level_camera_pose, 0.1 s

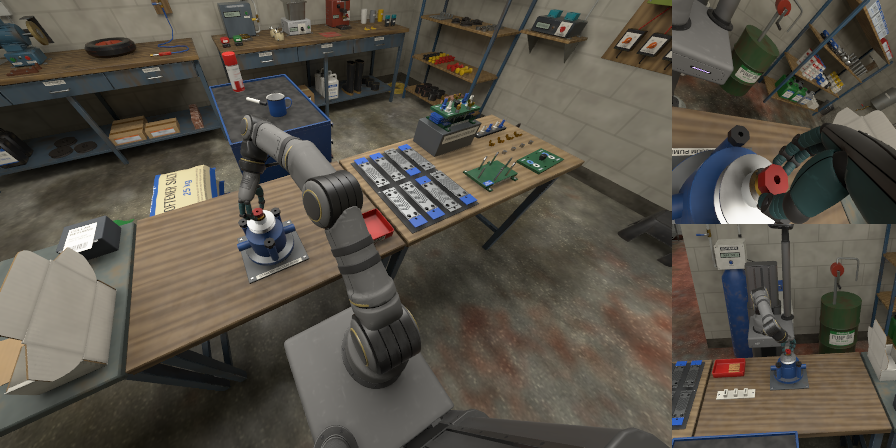R -225 475 429, 0 100 0, -38 0 -92, 29, tips 13 18 104, 20 60 105, 6 60 105. Base. Camera 659, 0 78 63, 100 0 0
R444619357500600500462500408029t500500500i500500500m500500500 B500500500

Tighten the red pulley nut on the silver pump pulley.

R444619357500600500473500404025t500498500i500495500m500495500
